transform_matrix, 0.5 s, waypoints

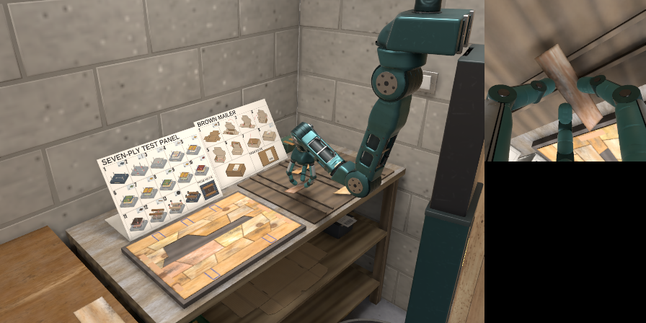R 419 -139 85, 6 -1 -100, -25 97 -3, 31, tips 0 -23 152, 22 13 153, -21 12 152. Base. Camera -203 1150 867, 51 -74 -44, -83 -56 -3
matrix: -0.965 -0.253 0.060 0.419 -0.255 0.967 -0.012 -0.139 -0.055 -0.027 -0.998 0.085; gripper: 0.031; thumb: 0.000 -0.023 0.152; index: 0.022 0.013 0.153; middle: -0.021 0.012 0.152
base: 0.000 0.000 0.000

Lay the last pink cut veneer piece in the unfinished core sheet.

matrix: -0.909 0.241 0.342 0.528 0.258 0.966 0.004 -0.066 -0.329 0.092 -0.940 0.112; gripper: 0.029; index: 0.020 0.012 0.152; middle: -0.020 0.012 0.152
